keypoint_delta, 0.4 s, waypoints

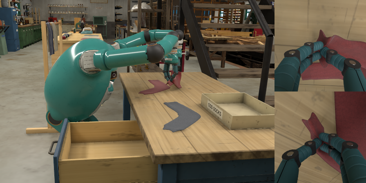R 199 337 1610, 0 100 1, -68 -1 73, 0, tips 0 -6 146, 12 6 147, -12 6 147. L 270 339 1882, 0 100 0, 17 0 -99, 0, tips 0 8 145, 12 -2 146, -12 -4 146. Base. Camera 1240, 0 25 97, 100 -2 0

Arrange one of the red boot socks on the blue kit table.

R437519514501500500498500497t500528483i500478488m500478488 L397519524499500499495500498t500473484i500520488m500519489 B500500500
